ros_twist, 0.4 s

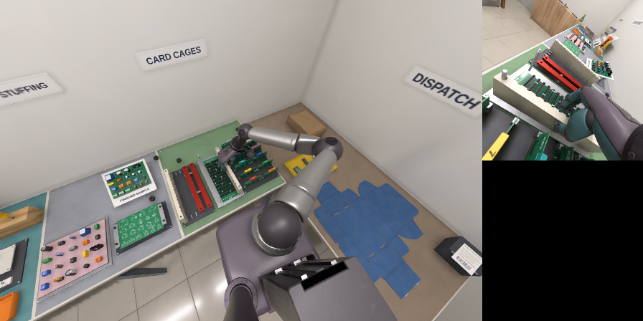R 459 43 70, 0 2 -100, -15 99 2, 14, tips 15 31 124, 24 61 125, 7 60 125, -10 43 56, -22 42 51. Base. Camera 9 128 824, 52 -19 -84, -34 -94 0

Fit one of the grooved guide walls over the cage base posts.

twist: {linear: {x: 0.000, y: 0.000, z: 0.000}, angular: {x: 0.00, y: 0.00, z: 0.00}}
gripper: {position: 0.033}
thumb: {thumb_x: -0.002, thumb_y: -0.043, thumb_z: 0.006}
index: {index_x: 0.002, index_y: 0.037, index_z: 0.003}
middle: {middle_x: 0.000, middle_y: 0.037, middle_z: 0.005}
ring: {ring_x: 0.001, ring_y: -0.001, ring_z: 0.009}
little: {little_x: -0.002, little_y: -0.001, little_z: 0.004}
cmd_vel: {linear: {x: 0.000, y: 0.000}, angular: {z: 0.000}}
